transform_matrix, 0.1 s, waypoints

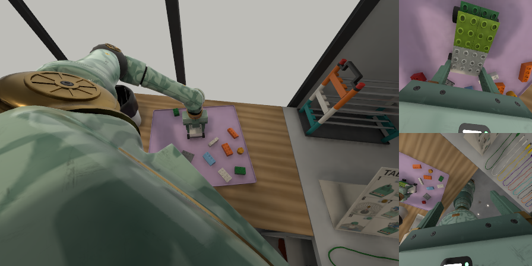R 390 -131 521, 0 0 -100, 0 -100 0, 110. L 366 382 71, 0 0 -100, 79 -61 1, 63. Base. Head 47 56. Camera 88 52 685, 38 41 -83, 73 -68 0
right matrix: 1.000 0.001 -0.004 0.390 0.001 -1.000 -0.001 -0.131 -0.004 0.001 -1.000 0.521; gripper: 0.110
left matrix: 0.607 0.795 0.004 0.366 0.795 -0.607 -0.005 0.382 -0.001 0.006 -1.000 0.071; gripper: 0.063
base: 0.000 0.000 0.000
head: 0.825 0.980

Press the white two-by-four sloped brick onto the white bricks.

right matrix: 1.000 0.000 -0.001 0.391 0.000 -1.000 0.000 -0.130 -0.001 0.000 -1.000 0.521
left matrix: 0.609 0.793 0.004 0.366 0.793 -0.609 0.000 0.383 0.003 0.003 -1.000 0.069; gripper: 0.051
base: 0.000 0.000 0.001
head: 0.841 0.979
